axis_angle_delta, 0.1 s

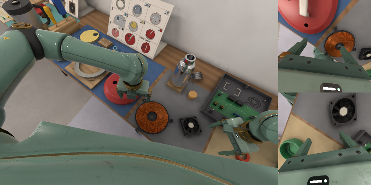R 240 -297 58, -8 24 -97, 95 32 0, 94. L 341 75 108, 0 0 -100, 0 -100 0, 110. Base. Camera 119 11 586, 46 9 -88, 18 -98 0

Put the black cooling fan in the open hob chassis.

right position: 0.8 1.4 3.0
left position: 0.0 0.0 0.0
base: 0.0 0.0 0.0
